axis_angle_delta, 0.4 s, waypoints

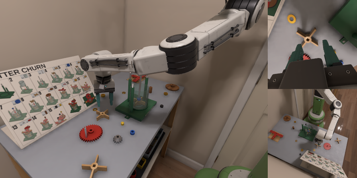R 772 303 83, -1 0 -100, -65 -76 1, 52. Base. Camera 359 724 472, 45 -76 -46, -84 -53 6

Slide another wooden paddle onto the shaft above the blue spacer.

position: 0.7 1.3 -2.1; rotation: 0.16 -0.17 -0.97 2.1
base: 0.0 0.0 0.0
